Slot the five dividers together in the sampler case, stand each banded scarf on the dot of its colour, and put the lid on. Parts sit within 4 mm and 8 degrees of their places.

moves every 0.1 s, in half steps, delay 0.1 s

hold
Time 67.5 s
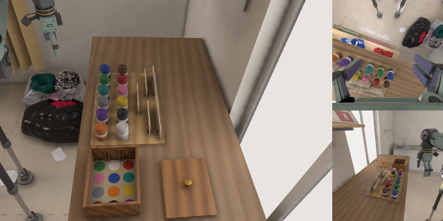C546 R404665483500600500456500590120e338631539

Re509508505
Re523522514
hold
hold
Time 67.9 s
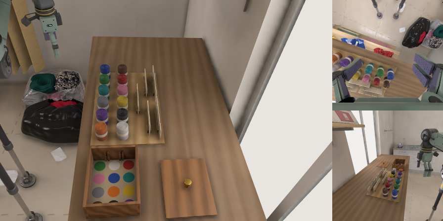C546 R404665483500600500456500590120e341634541

hold
hold
B501497496
B504490488
B507481478
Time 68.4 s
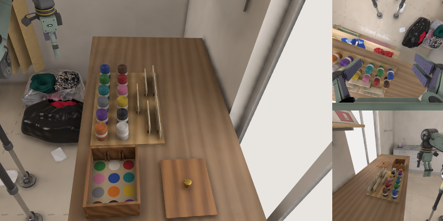C546 R404665482500600500456500590120e344634539

B509474469
B510468461
B512464455
B513460452
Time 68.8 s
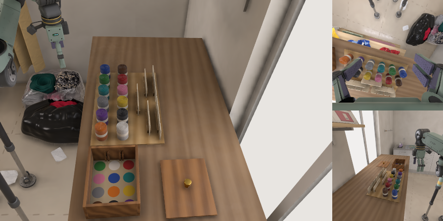C546 R417665463500600500465500594120e364634524

B513458450
B513459451
B512462454
B511466458
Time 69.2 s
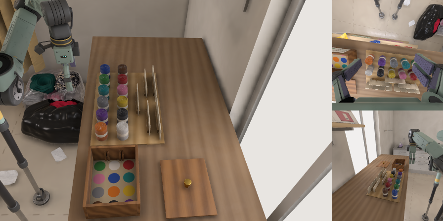C546 R432665433500600500479500598120e388634501

B509472465
B508478473
B505486483
B502494492
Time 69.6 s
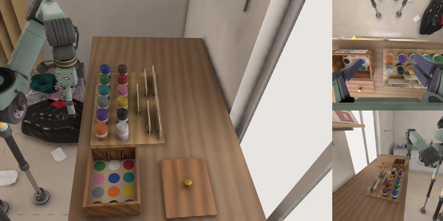C546 R439665412500600500488500599120e400634486

hold
hold
hold
hold
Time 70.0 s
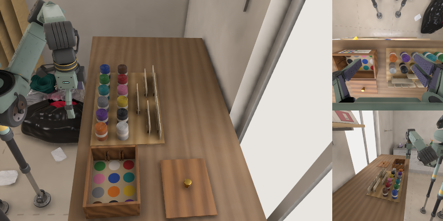C546 R439665411500600500489500599120e400634486

hold
hold
R511504506500498500460
R524508512500496500460
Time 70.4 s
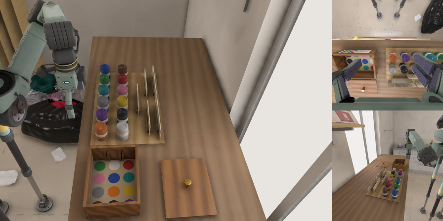C546 R440665411500600500489500599119e401634486

R543512520500486500460
R555514528500474500460
R557516529500466500460e494492498
R555516528500462500460e492484494
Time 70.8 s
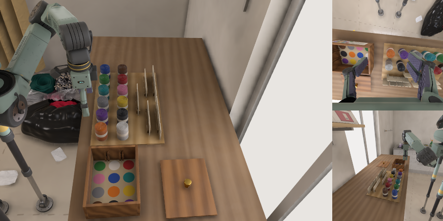C546 R450668416499600500473500596088e401635486

R555516528501460498460
R556516526501460498460
R555516528501460498460
R554514526500462497460
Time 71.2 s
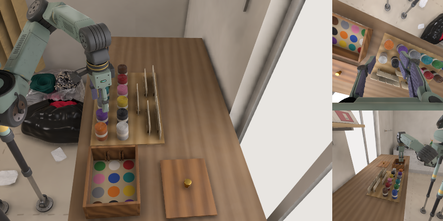C546 R462672421499600500447499585051e402632485

R554514526500462497500
R554516526501460498500e528514500
R554516526501462498500e533520501
R555516525500462500500e525506495
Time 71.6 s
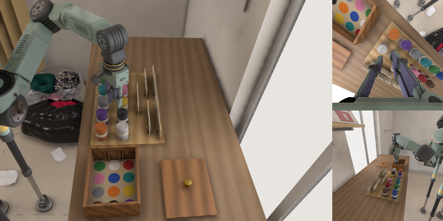C546 R473675427500600500426500567021e406633484

R556516526500460500500
R554514526501462498500
R552514525501462498500e530518499
R554516526501462498500e536528501
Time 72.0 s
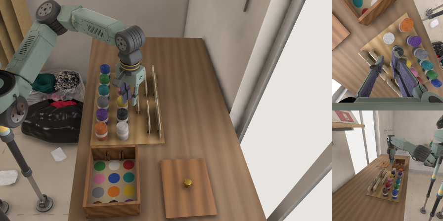C546 R485678432499600500410499543021e412634482

R554518526500462500500
R554516526501462498500
R554514526501462498500
R554514526500462497500
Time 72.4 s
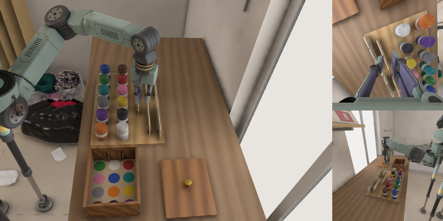C546 R496681438499600500401499516021e419636481

R558518527500460497500
R558524527501464498500
R546536523500474500500
R534546518500486500500
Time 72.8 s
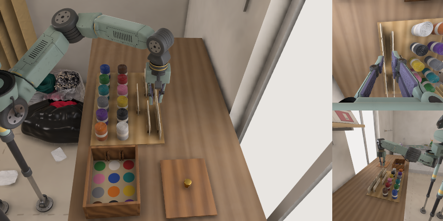C546 R506685443499600500400499493021e424637478

R519540511501494498500
R509526502
hold
R500504500
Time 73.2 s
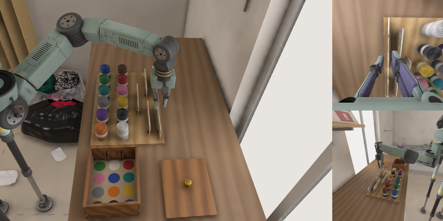C546 R510693445500600500401500489021e427641478

hold
hold
R497510497
R495524493
R495542496
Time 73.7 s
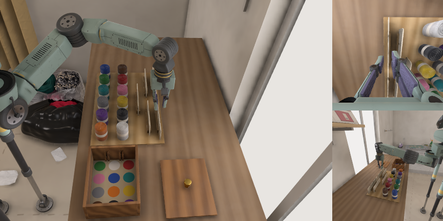C546 R510695444500600500401500489021e427642479

R498554499
R500552500
R500540500
R500528500498500499500
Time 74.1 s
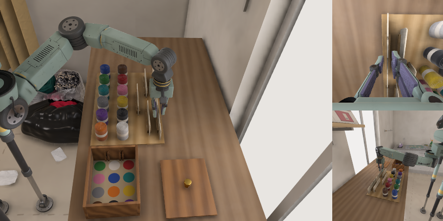C546 R509705444500600500401500489021e427646480

R500516500498500499479
R500508500
hold
R500502500
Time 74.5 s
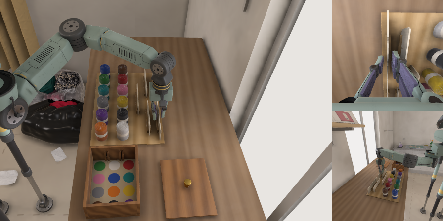C546 R509708444500600500401500489021e427647481

hold
hold
hold
hold
hold
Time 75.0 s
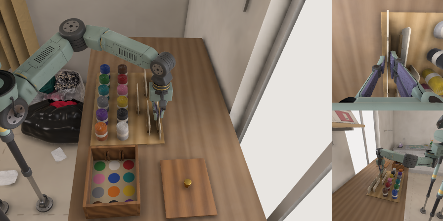C546 R509708444500600500401500489004e427648481

hold
R500486500
R500468500
R500440500
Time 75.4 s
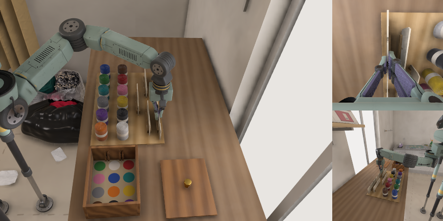C546 R510706444500600499401500489002e427646481

R498418499
R493406486
R489412470
R479430444
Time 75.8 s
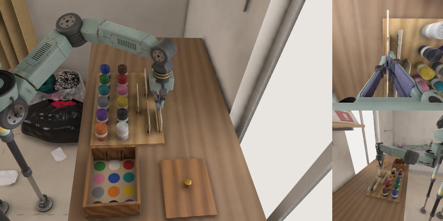C546 R508689442501600499401501489002e426638478

R470456423e510482485
R463478407e519502490
R459492399
R458500395
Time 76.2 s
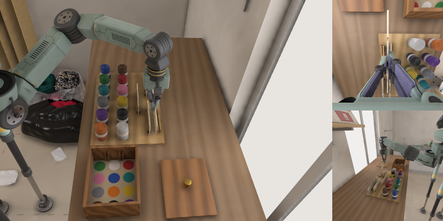C546 R502681425501600500401501489002e428636475

R459502393e532500477
R459500393e543514476
R459500393
R459500393
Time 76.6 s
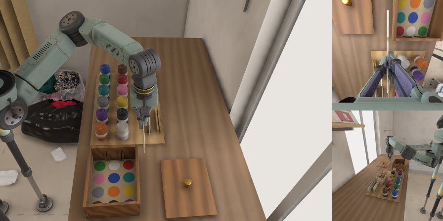C546 R493681403501600500401501489002e436636469

R459500393e546498455
R459500396e555514452
R461502400
R468512419499500502500
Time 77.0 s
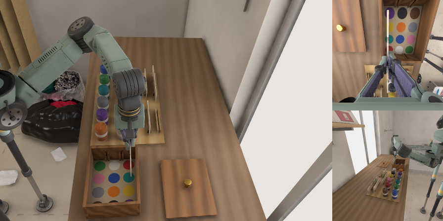C546 R484681381501600500401501489002e446635459

R476522441
R487526469
R496522489
R498514499
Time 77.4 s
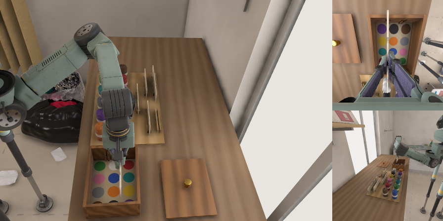C546 R480685370500600500401500489002e449636454

hold
hold
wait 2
R502506501
R503512500
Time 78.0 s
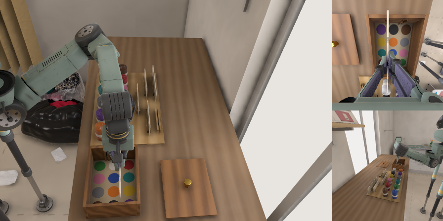C546 R480686370500600499401500489002e450636455

R503522500
R500528500
R500532500
R500534500
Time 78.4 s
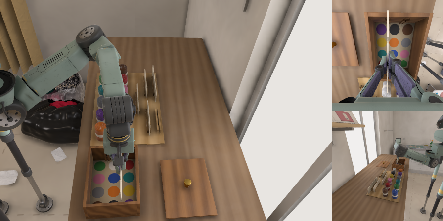C546 R480691370500600500401500489002e450638455

R500534500
R500536500
R500534500
R500534500
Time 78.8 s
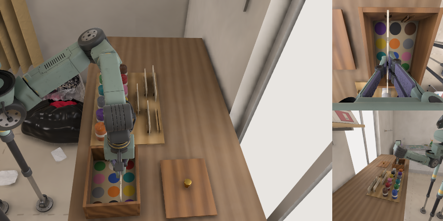C546 R480699370500600500401500489002e451641456

R500532500
R500530500
R500526500
R500520500
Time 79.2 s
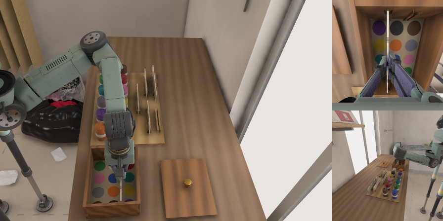C546 R480705370500600500401500489002e452644456

R500514500
R500508500
hold
hold
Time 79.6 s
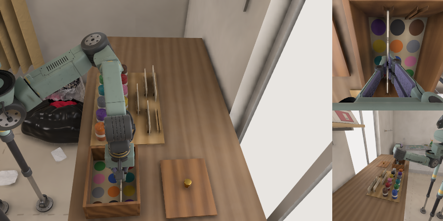C546 R480707370500600500401500489002e453645456

R500500500
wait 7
R500500500500500500510
hold
hold
hold
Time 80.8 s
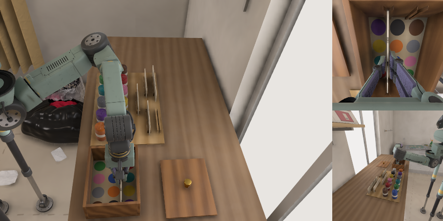C546 R480707370500600500401500489013e453645456

R500498500500500500504
R500488500
R499474502
R500446503
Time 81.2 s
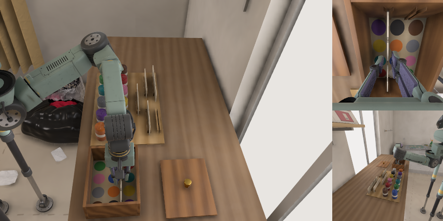C546 R480705370500600500401500489020e452644456

R502426510
R506428531
R510448560
R515472588
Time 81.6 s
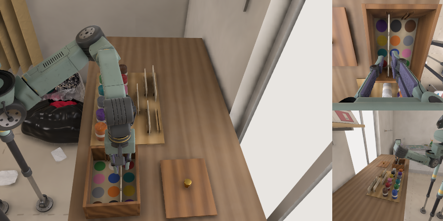C546 R481691376500600499401500489020e447639460

R520490605
R520500610
R520502610
R519502612
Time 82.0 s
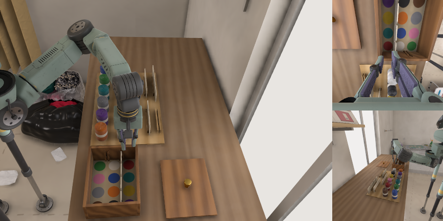C546 R485690399500600499401500489020e435643473

R520500608
R520500610
R520500610
R519502612
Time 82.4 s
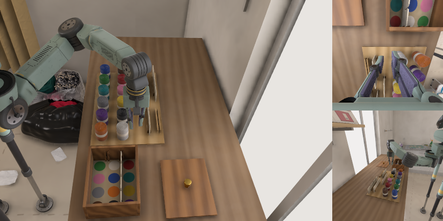C546 R490690422500600499401500489020e425647482

R520500610
R520500608e453482516
R520500608e460478511
R519500609
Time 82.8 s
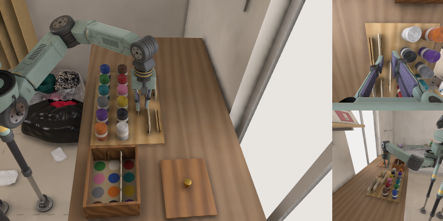C546 R494690445500600499401500489020e415646486

R520502610
R521502609
R520498610
R519500612
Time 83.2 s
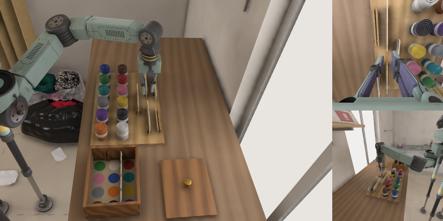C546 R498690468500600499401499489020e412649488

R520502610
R520502608
R519502599
R516516578
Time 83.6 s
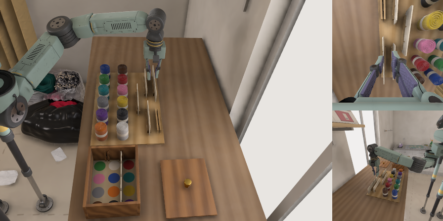C546 R502690491500600499401499489020e414650488

R512528551
R508528528
R504522508
hold
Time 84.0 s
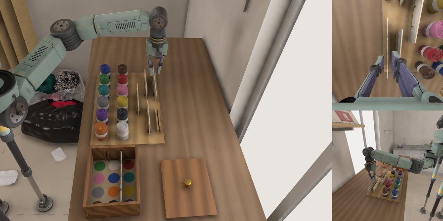C546 R503696498500600499401500489020e416653488

hold
R500500500
R500500500
R500502500
R501510498
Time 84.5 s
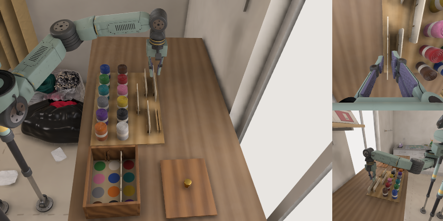C546 R503696498500600500401500489020e415653488

R501520498
R500534500503500500500
R500542500
R498540499
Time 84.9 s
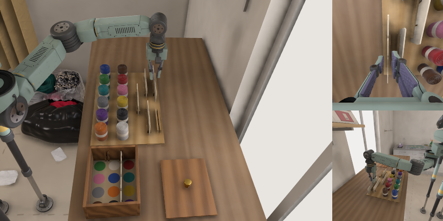C546 R504703498500600501401500489020e415656489

R498530499
R500520500
R502512501500500500480
R500506500
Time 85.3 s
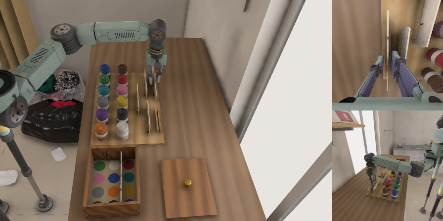C546 R504707498500600501401500489018e414658490

R500504500
hold
R500500500
hold
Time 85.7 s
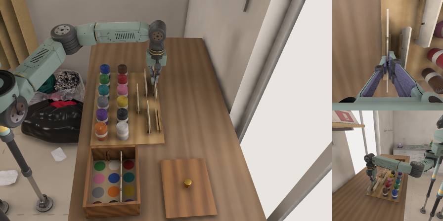C546 R504708498500600501401500489002e414659490

hold
R500488500
R500470500
R500444500
